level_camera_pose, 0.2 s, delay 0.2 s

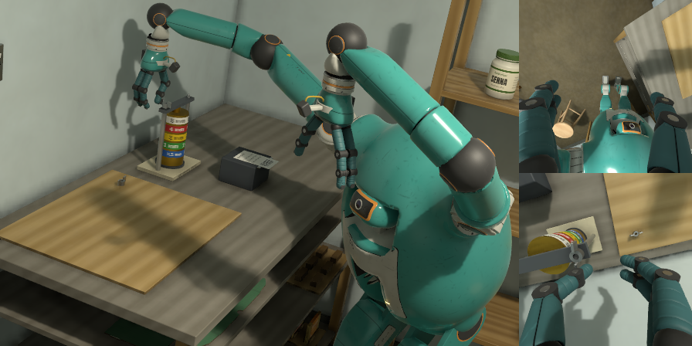R -186 748 2182, 0 100 -1, -58 -1 -82, 39, tips 0 -27 145, 12 29 146, -12 29 146. L 207 570 1442, 0 100 0, -54 0 84, 126, tips 0 75 145, 12 -74 147, -12 -74 147. Base. Camera 1774, 6 39 92, 99 -15 0
R453687795500600499442499418039t500500500i500500500m500500500 L552642611500600500446500584126t500500500i500500500m500500500 B500500500

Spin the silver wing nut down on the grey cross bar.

R461687799499600500449500414041t500497501
